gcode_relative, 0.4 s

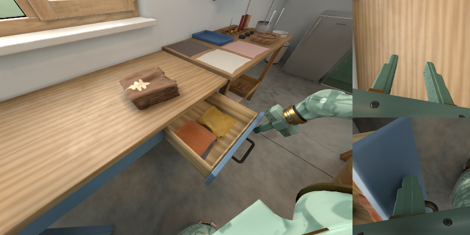R 370 -485 702, 33 30 -89, -87 -26 -41, 0. L 532 283 983, 56 -20 -81, -82 0 -57, 40. Base. Head -26 49. Camera 256 -34 1128, 59 -29 -75, -43 -90 0

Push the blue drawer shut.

T1 G91 G1 X28.0 Y9.5 Z0.2 A0.2 B-3.0 C-0.2 S0.4
